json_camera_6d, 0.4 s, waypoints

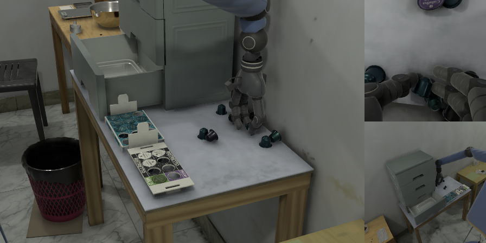R 193 10 1464, 0 89 46, -45 -41 79, 22, tips 0 -23 176, 15 21 178, -15 21 178. Base. Camera 695, 0 -89 -46
{"arm": {"position": [0.193, 0.010, 1.464], "rotation": [-0.894, 0.209, -0.396, -0.448, -0.414, 0.793], "gripper": 0.022, "thumb": [0.000, -0.023, 0.176], "index": [0.015, 0.021, 0.178], "middle": [-0.015, 0.021, 0.178]}, "base": [0.000, 0.000, 0.000]}

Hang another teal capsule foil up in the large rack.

{"arm": {"position": [0.193, -0.001, 1.459], "rotation": [-0.894, 0.211, -0.395, -0.448, -0.414, 0.793], "gripper": 0.004, "thumb": [0.000, -0.018, 0.175], "index": [0.015, 0.018, 0.177], "middle": [-0.015, 0.016, 0.177]}, "base": [0.000, 0.000, 0.000]}
